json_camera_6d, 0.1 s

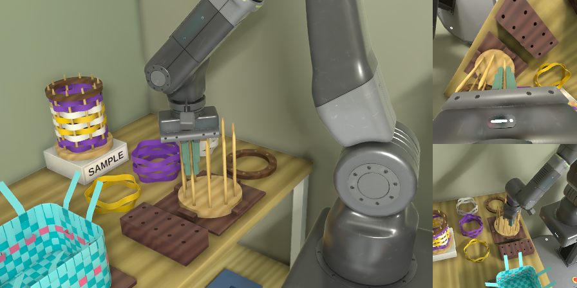R -49 47 972, 4 88 47, -99 10 -11, 5. Camera 613, -4 -88 -47
{"arm": {"position": [-0.049, 0.047, 0.972], "rotation": [0.144, 0.461, -0.876, -0.989, 0.099, -0.110], "gripper": 0.005}}

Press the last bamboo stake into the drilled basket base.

{"arm": {"position": [-0.049, 0.047, 0.972], "rotation": [0.144, 0.461, -0.876, -0.989, 0.098, -0.111], "gripper": 0.018}}
